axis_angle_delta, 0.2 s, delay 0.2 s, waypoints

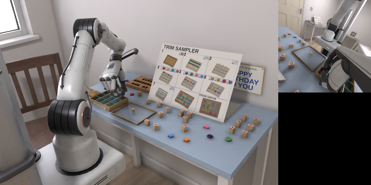R 478 223 38, -7 -31 -95, -93 -32 17, 4, tips 25 47 155, 26 81 157, 9 64 89, -15 61 80, -31 60 72. Base. Camera -289 -693 623, 63 64 -43, 68 -73 -8

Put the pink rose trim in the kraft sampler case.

position: 0.0 0.0 -0.6; rotation: -0.68 -0.74 0.03 0.4; gripper: 0.0; thumb: 0.0 0.5 -0.2; index: 0.0 -0.4 -0.2; middle: 0.0 0.0 0.0; ring: 0.0 0.1 0.0; little: 0.1 -0.1 0.1
base: 0.0 0.0 0.0
